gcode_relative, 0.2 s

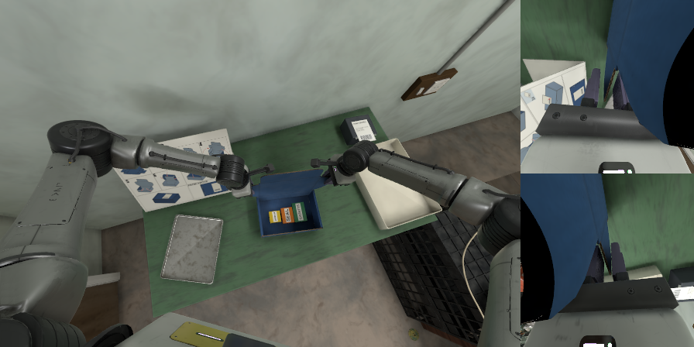R 514 -172 188, -10 20 -97, 94 35 -2, 15. L 412 103 189, 6 -22 -97, -94 -35 2, 24. Base. Head 13 69. Camera 214 13 883, 35 8 -93, 23 -97 0

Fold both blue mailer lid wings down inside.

T1 G91 G1 X0.0 Y0.6 Z-1.9 A0.0 B0.0 C0.0 S0.2
T2 G91 G1 X0.1 Y-0.9 Z-1.3 A0.0 B0.0 C0.0 S0.0
